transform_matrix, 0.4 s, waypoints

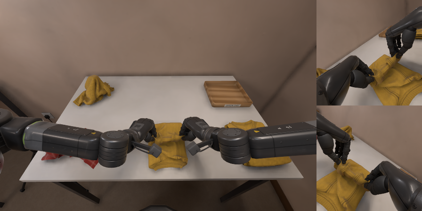R 402 -101 873, 17 26 -95, 94 26 23, 0, tips 16 36 125, 21 52 126, 1 50 126, -12 47 122, -28 49 110. L 396 22 874, 17 -26 -95, -94 24 -23, 0, tips 16 -39 125, 22 -53 126, 3 -52 126, -13 -47 122, -27 -49 109. Base. Head 0 42. Camera 110 -1 1349, 69 0 -72, 0 -100 0
right matrix: -0.308 0.937 0.166 0.402 0.930 0.260 0.259 -0.101 0.200 0.235 -0.951 0.873; gripper: 0.000; thumb: 0.016 0.036 0.125; index: 0.021 0.052 0.126; middle: 0.001 0.050 0.126; ring: -0.012 0.047 0.122; little: -0.028 0.049 0.110
left matrix: -0.288 -0.942 0.170 0.396 -0.935 0.239 -0.261 0.022 0.205 -0.235 -0.950 0.874; gripper: 0.000; thumb: 0.016 -0.039 0.125; index: 0.022 -0.053 0.126; middle: 0.003 -0.052 0.126; ring: -0.013 -0.047 0.122; little: -0.027 -0.049 0.109
base: 0.000 0.000 0.000
head: 0.000 0.732

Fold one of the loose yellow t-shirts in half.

right matrix: -0.315 0.928 0.198 0.371 0.927 0.256 0.273 -0.102 0.203 0.270 -0.941 0.839; thumb: 0.021 0.080 0.100; index: 0.019 0.026 0.113; middle: 0.005 0.039 0.119; ring: -0.012 0.048 0.122; little: -0.028 0.050 0.110
left matrix: -0.295 -0.933 0.206 0.365 -0.934 0.237 -0.266 0.021 0.200 -0.271 -0.942 0.840; thumb: 0.021 -0.081 0.099; index: 0.018 -0.026 0.113; middle: 0.005 -0.039 0.119; little: -0.027 -0.050 0.109
head: -0.003 0.731
